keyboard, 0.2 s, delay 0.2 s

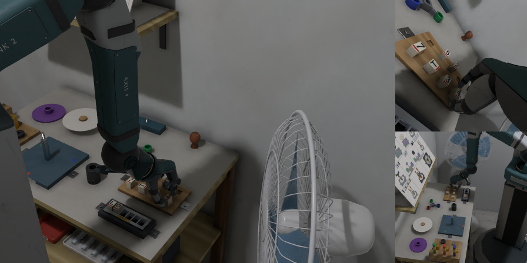R -40 752 756, 23 97 -10, 50 -3 86, 19, tips 15 23 124, 16 71 126, 6 44 74. Camera 785, 3 59 81, 100 -4 0

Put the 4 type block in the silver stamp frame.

> x8 thumb 0 2 0 index 0 -3 0
